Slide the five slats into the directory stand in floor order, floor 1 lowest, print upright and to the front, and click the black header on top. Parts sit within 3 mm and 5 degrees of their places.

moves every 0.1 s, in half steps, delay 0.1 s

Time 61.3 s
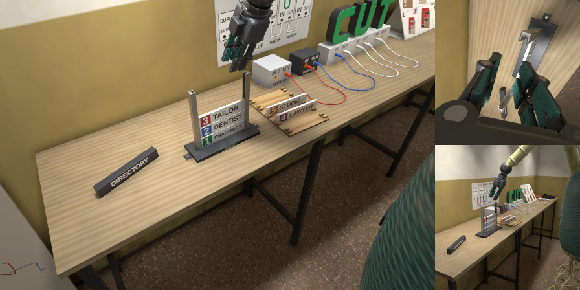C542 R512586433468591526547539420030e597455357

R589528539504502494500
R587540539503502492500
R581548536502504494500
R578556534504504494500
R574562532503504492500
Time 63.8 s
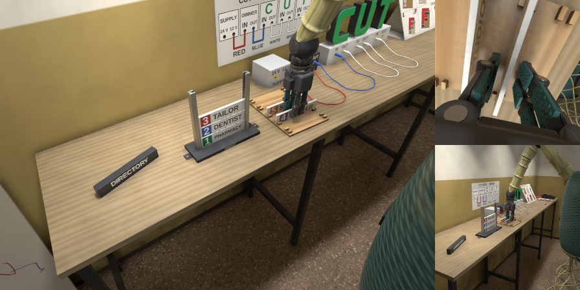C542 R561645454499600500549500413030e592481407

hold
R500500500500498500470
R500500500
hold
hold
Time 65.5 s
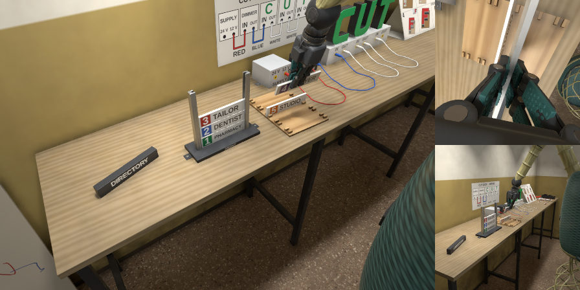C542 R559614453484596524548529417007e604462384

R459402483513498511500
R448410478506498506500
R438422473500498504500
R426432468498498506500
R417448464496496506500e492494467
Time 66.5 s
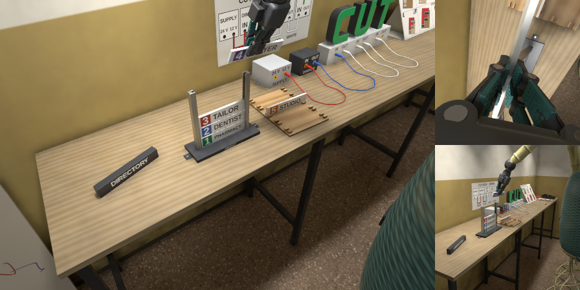C542 R520580436473593526548536420007e603452354

R405522455472498476500
R411530457468498467500
R430534467474498470500
R454532478484498479500
R479518488491498489500
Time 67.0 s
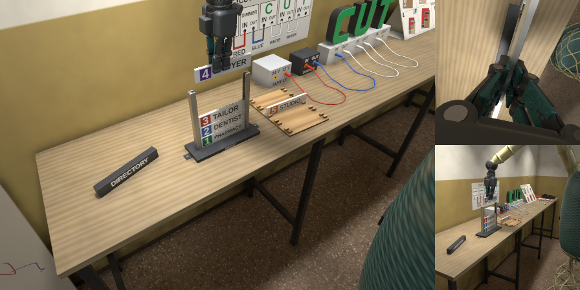C542 R497587426496600502554504416007e579462360

R494504496
hold
hold
R500510502
R500520502e486506499
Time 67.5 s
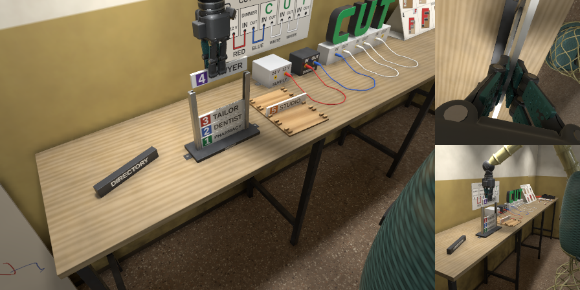C542 R495589425499600500555500417007e574465362

R500526500e484508499
R500530498e485510507
R502550500
R502570502
R500578500
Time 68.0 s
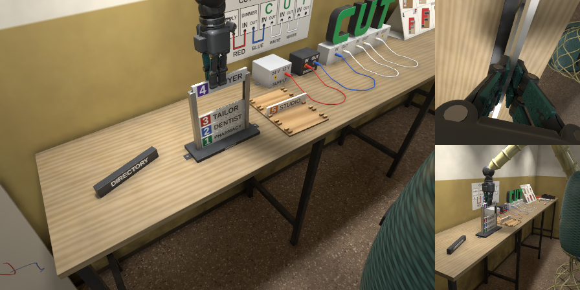C542 R495599425499600500555500416007e570468364

R500572500
R502552500
R502530500
R502514500
hold
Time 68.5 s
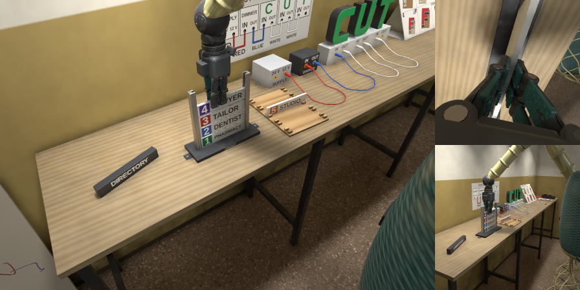C542 R495614425499600500555500416007e564474370

hold
R500500500500502498523
hold
hold
hold
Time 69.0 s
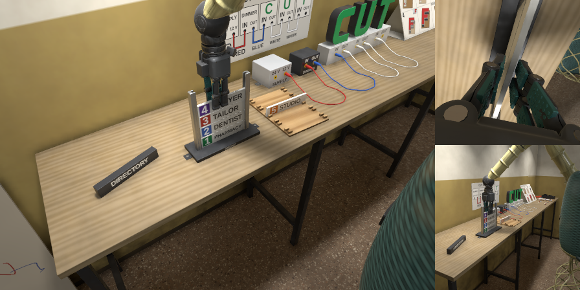C542 R495614425499600500554500416029e564474370

hold
hold
R500486500
R500460500
R504430502507500511500e540462469
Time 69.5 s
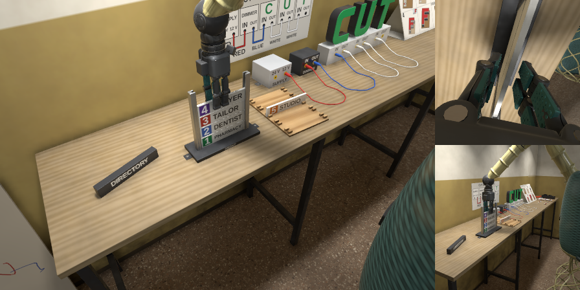C542 R495612425500600500554500416030e564474369

R511410509518500525500e574440454
R529406520525502534500e596434455
R549416536527502536500e607440466
R564438549526502530500
R574462556521502518500
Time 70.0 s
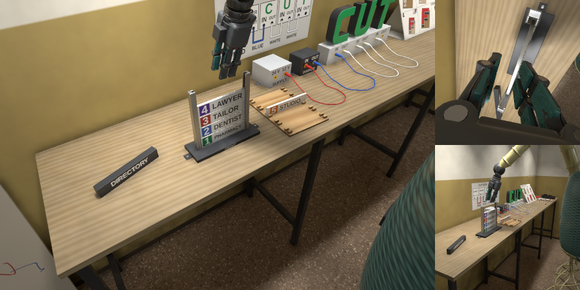C542 R503589431474595520549530418030e585459359

R582484560514502507500
R584500561508504499500
R586516561506504494500
R584528559506504494500
R578542554504504494500
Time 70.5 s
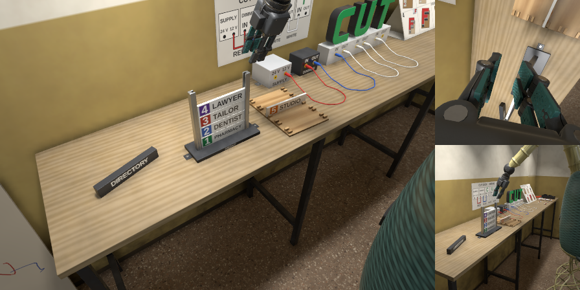C542 R526588448471591530546541421030e602455363

R574552552502504494500
R570564550503502492500
R565570545503502492500
R555578536495504490500e475532560
R548588530483504485500e468542572
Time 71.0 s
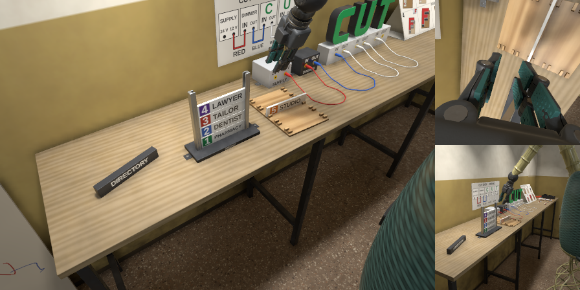C542 R544603460476592532546540421030e604459378

R538596525473502480500
R529600518464502475500
R519588510466502477500
R510570503473500482500
R504544498483500489500
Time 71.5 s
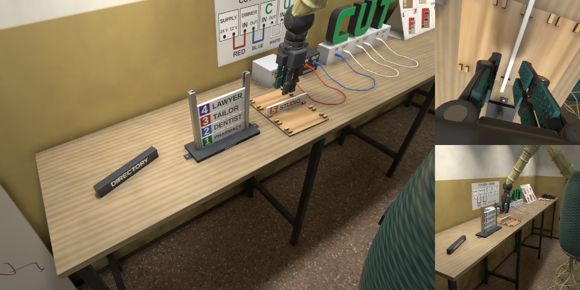C542 R554630466496600505549507413030e596474401

R500518498
hold
hold
hold
R500516500
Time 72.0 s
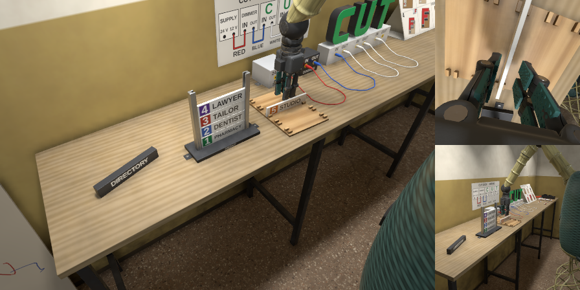C542 R555634466499600500549501413030e594479406

R500532498
R498540498
R498540500
R500534498
R500524498
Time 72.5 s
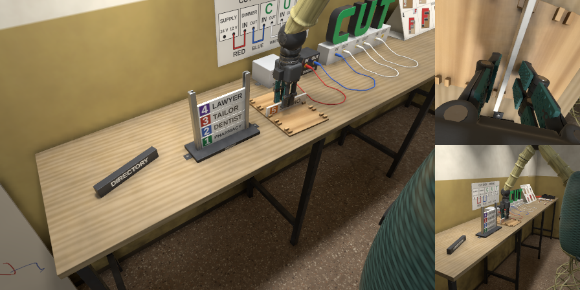C542 R555643466499600500549500413031e591484411

hold
R498502500
R498500500500500500470
hold
hold
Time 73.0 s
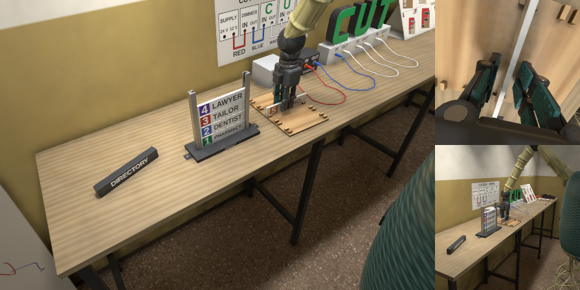C542 R554646466499600500549500413030e590486412

hold
hold
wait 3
R500470498
R500440500502500500500e517462465
R500414498510500505500e524444446
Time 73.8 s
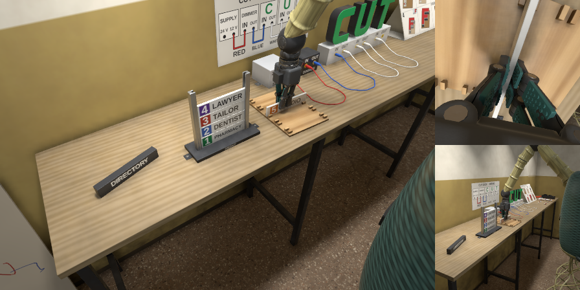C542 R554643466499600500549501413007e591485411

R496398498519500511500e536430429
R492392497531498518500e543422411
R488394495538498523500
R481396489535498521500
R473396482525498516500
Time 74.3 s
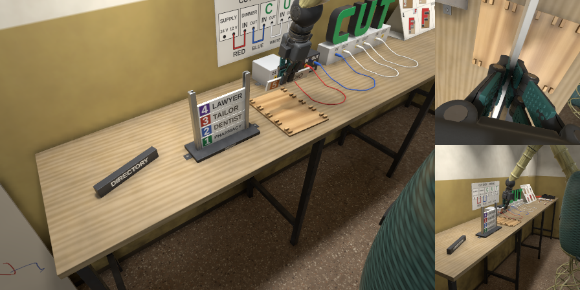C542 R553620466488598518549522416007e601466390

R462402475513498511500
R454410468504498506500
R443422462500498506500
R433434455498498506500
R426448448496496504500e490488453
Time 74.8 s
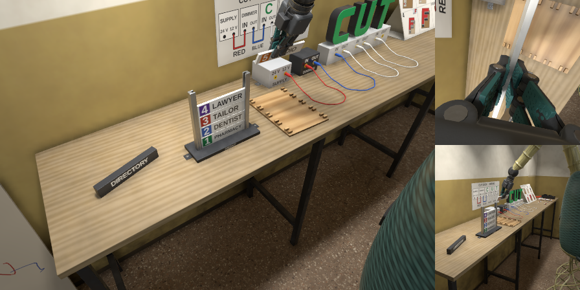C542 R542590458475591533546541421007e607455369

R418458446494496506500e481494460
R414476441494496506500e476498472
R414488439492496503500e469502482
R412500439484496495500e453512490
R412510439477498484500e436522503
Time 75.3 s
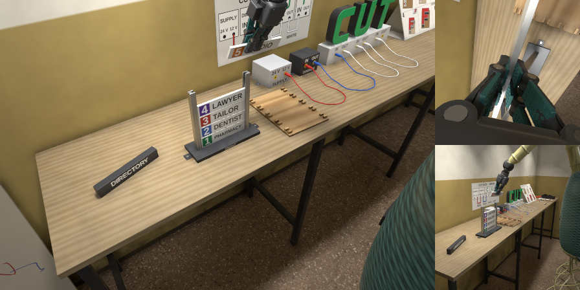C542 R519581442471592528547539421007e601454357

R414522439472498474500e413532511
R420530442468498467500e402542519
R437534453474498470500
R458532469482498477500
R481518485489498489500
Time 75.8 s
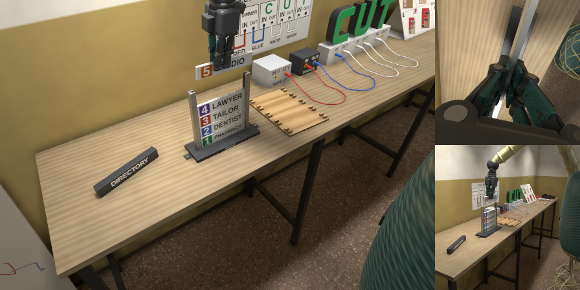C542 R498586427494600504554507416007e578463359

R496506496
hold
hold
R498510500
R498520500
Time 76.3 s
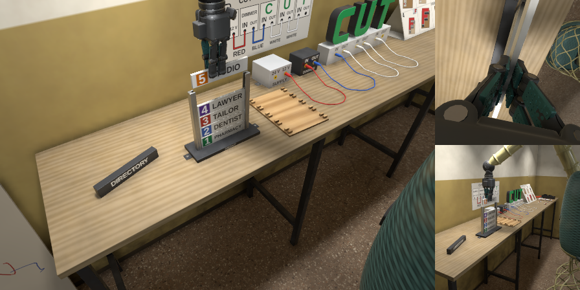C542 R495589424499600499555500416007e574465362

R500524502
R500528500
R500544500
R500556500
R500546500
